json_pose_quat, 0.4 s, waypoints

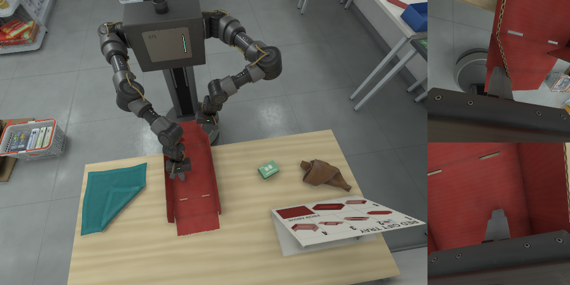R 705 -31 17, 31 0 -95, 0 -100 0, 0. L 457 105 53, 0 -30 -95, 0 -95 30, 0. Base. Camera 1033 97 995, -45 5 -89, 15 99 -2
{"right": {"position": [0.705, -0.031, 0.017], "rotation": [0.000, -0.987, 0.001, -0.158], "gripper": 0.000}, "left": {"position": [0.457, 0.105, 0.053], "rotation": [0.150, 0.989, 0.001, 0.001], "gripper": 0.000}, "base": [0.000, 0.000, 0.000]}

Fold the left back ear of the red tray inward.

{"right": {"position": [0.706, -0.031, 0.010], "rotation": [0.001, -0.988, 0.001, -0.155]}, "left": {"position": [0.482, 0.077, 0.062], "rotation": [0.151, 0.989, 0.001, 0.000]}}
